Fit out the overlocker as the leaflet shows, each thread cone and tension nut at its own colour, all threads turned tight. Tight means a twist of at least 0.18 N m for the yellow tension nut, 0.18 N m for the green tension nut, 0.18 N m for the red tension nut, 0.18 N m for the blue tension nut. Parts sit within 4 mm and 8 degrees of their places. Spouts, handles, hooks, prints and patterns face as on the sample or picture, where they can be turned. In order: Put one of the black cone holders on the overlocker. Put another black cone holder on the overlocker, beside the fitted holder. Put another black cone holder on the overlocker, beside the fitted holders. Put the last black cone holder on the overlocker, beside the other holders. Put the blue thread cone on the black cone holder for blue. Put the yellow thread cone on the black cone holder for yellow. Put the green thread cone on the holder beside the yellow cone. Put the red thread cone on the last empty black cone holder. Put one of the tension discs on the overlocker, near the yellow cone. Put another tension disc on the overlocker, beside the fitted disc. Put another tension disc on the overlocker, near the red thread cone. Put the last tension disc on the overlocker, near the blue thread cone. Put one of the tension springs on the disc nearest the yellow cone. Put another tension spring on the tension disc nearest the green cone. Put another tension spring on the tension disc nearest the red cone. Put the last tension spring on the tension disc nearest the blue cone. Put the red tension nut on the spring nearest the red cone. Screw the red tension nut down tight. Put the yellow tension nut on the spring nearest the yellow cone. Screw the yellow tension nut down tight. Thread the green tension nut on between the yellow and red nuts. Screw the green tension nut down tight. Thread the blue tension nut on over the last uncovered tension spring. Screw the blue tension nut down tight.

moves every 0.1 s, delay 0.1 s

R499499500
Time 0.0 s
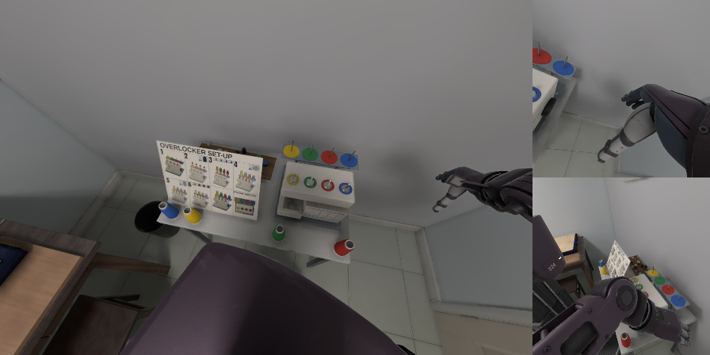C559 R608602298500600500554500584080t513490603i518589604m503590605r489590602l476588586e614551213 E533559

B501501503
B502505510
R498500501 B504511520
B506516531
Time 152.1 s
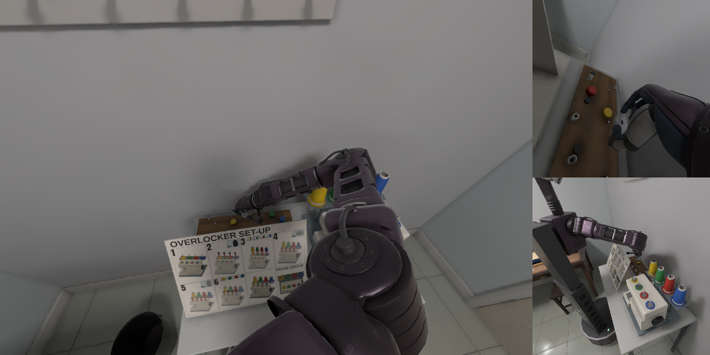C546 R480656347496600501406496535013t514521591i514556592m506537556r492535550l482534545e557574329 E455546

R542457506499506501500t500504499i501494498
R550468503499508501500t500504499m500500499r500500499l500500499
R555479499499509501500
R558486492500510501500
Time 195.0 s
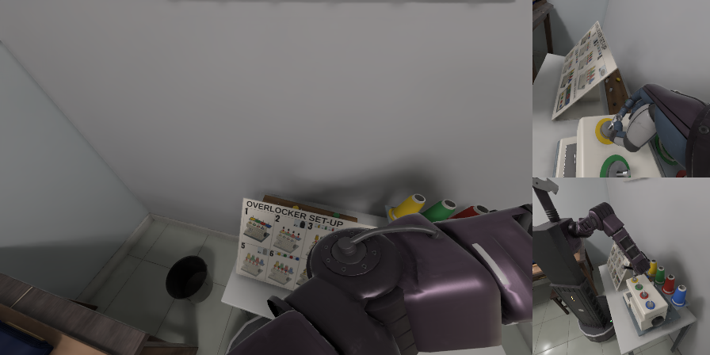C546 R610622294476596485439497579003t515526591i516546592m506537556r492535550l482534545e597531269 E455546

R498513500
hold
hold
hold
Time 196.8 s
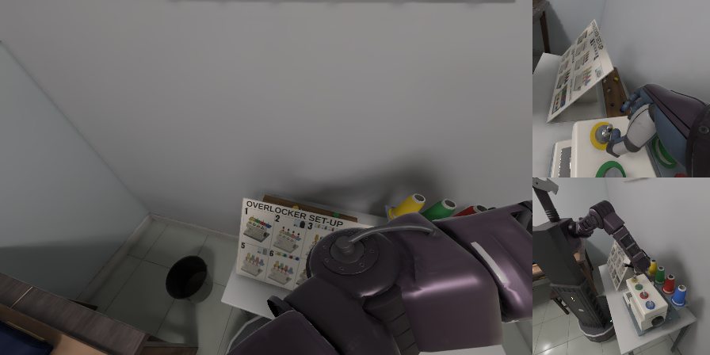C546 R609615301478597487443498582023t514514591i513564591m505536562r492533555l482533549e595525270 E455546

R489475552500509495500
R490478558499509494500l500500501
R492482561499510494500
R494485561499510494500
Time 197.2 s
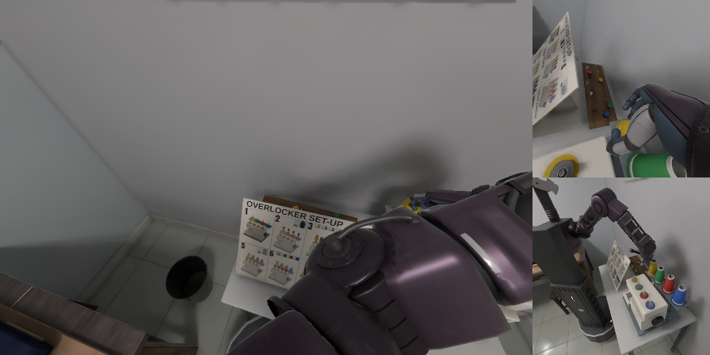C546 R606608320483598487451503587022t513515591i513563591m505536562r492534555l482533550e589517280 E455546

R494490559502510493500
R492495555506509492500
R484499547508510491500
R473501536508513491500
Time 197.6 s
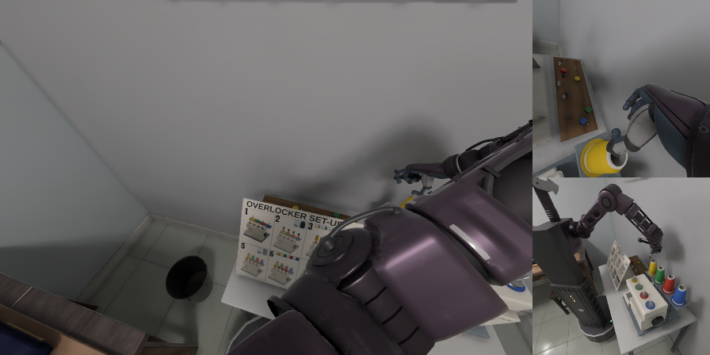C546 R603605341492599493463503593022t513515591i513563591m505536562r492534556l482533550e585516288 E455546

R466501524506514492500
R466500513504513494500
R475499505502509496500
R487499502501505498500
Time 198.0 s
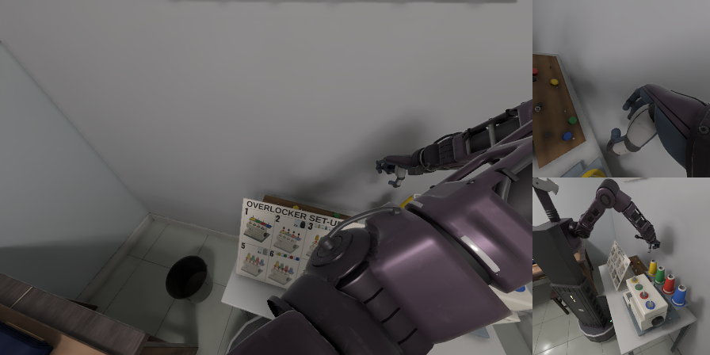C546 R593606348500600499479500598022t513515591i513563591m505536562r492534556l482533550e584512286 E455546

hold
hold
hold
hold
hold
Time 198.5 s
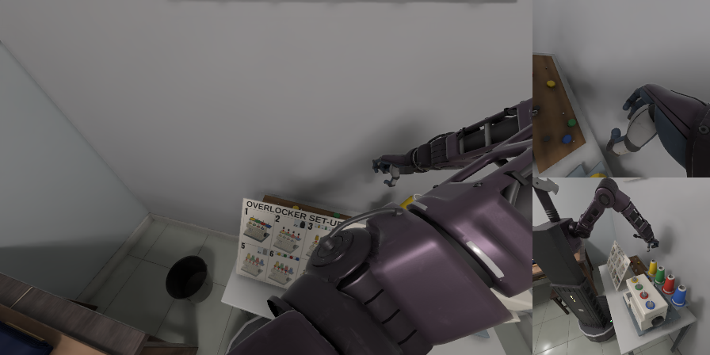C546 R592606348500600500480500598022t513515591i513563591m505536562r492534556l482533550e583512285 E455546

R498500500
hold
R497500500
hold
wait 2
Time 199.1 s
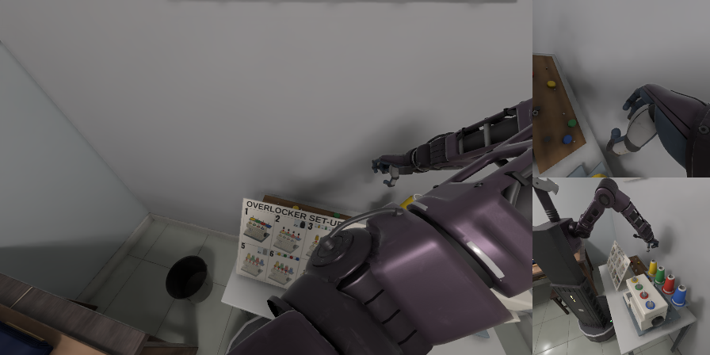C546 R591606348500600500480500598022t513515591i513563591m505536562r492534556l482533550e583512285 E455546

R499499500
R499494500e501496500
R499486500e501488500
R499478500e501480500
R498476499e501478502
R498480499e501481502
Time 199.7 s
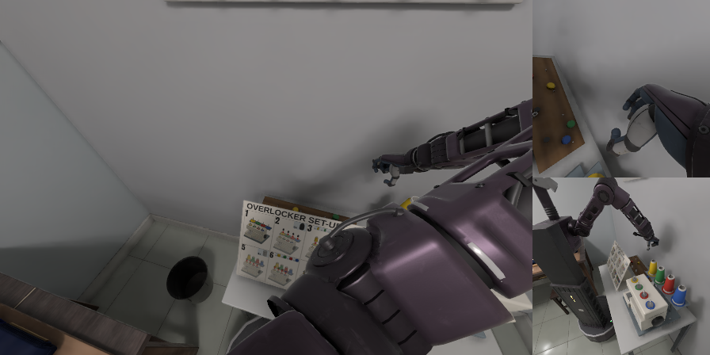C546 R591605348500600500480500598022t513515591i513563591m505536562r492534556l482533550e584510285 E455546

R498489500
hold
hold
hold
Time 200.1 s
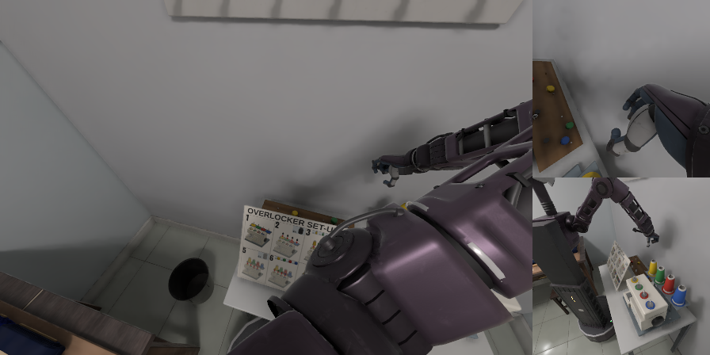C546 R591606348500600500480500598022t513515591i513563591m505536562r492534556l482533550e584512285 E455546

hold
hold
R499499499 B500500493
B499499480
B498499463
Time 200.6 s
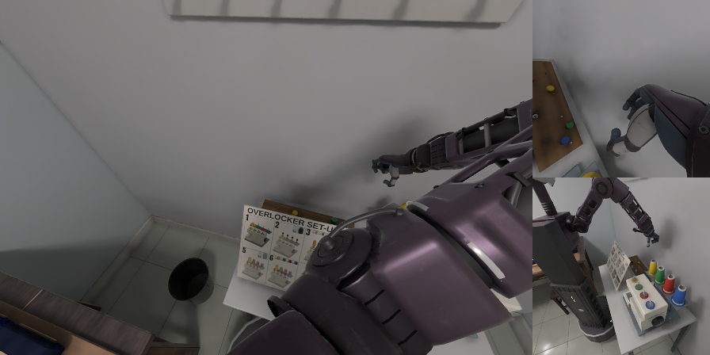C546 R591606348500600500480500598022t513515591i513563591m505536562r492534556l482533550e585512284 E455546

B498499448
B498499436
B497498428
B497498427
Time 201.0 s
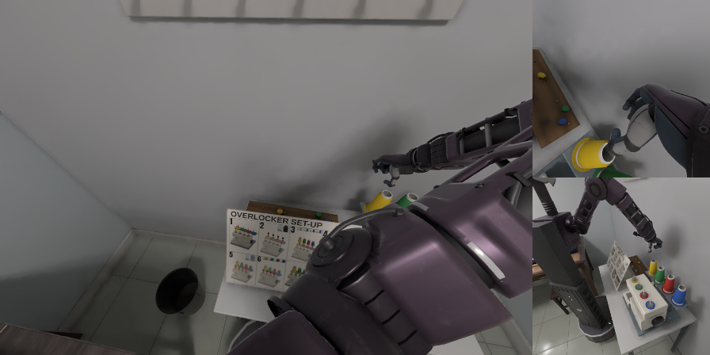C546 R591606348500600500480500598022t513515591i513563591m505536562r492534556l482533550e585512283 E455546

B497499428
B497499436
B498499447
B499499462
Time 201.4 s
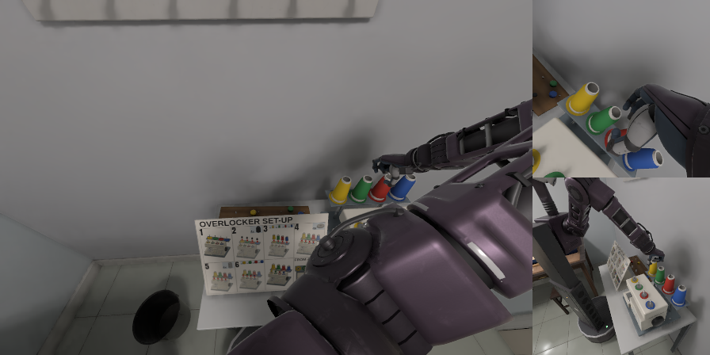C546 R591606348500600500480500598022t513515591i513563591m505536562r492534556l482533550e583512285 E455546

B499500479
hold
hold
hold
